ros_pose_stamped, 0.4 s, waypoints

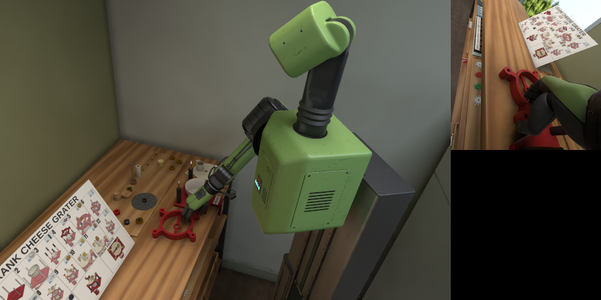R 200 -419 890, 7 -20 -98, 94 34 0, 39, tips 15 20 124, 24 74 126, 6 74 126, -10 42 56. Base. Camera 367 504 1849, -23 -80 -56, -97 22 9
pose: {position: {x: 0.2004, y: -0.4192, z: 0.8897}, orientation: {x: 0.572, y: 0.813, z: -0.061, w: 0.085}}
gripper: {position: 0.0391}
thumb: {thumb_x: 0.0154, thumb_y: 0.0196, thumb_z: 0.1242}
index: {index_x: 0.0242, index_y: 0.0736, index_z: 0.1255}
middle: {middle_x: 0.0065, middle_y: 0.0737, middle_z: 0.1255}
ring: {ring_x: -0.0101, ring_y: 0.0422, ring_z: 0.0557}
base: {forward: 0.0000, left: 0.0000, turn_left: 0.000}

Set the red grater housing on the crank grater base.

pose: {position: {x: 0.1999, y: -0.4190, z: 0.9096}, orientation: {x: 0.494, y: 0.863, z: -0.051, w: 0.090}}
gripper: {position: 0.0244}
thumb: {thumb_x: 0.0173, thumb_y: 0.0472, thumb_z: 0.1163}
index: {index_x: 0.0227, index_y: 0.0581, index_z: 0.1221}
middle: {middle_x: 0.0056, middle_y: 0.0592, middle_z: 0.1209}
ring: {ring_x: -0.0100, ring_y: 0.0422, ring_z: 0.0556}
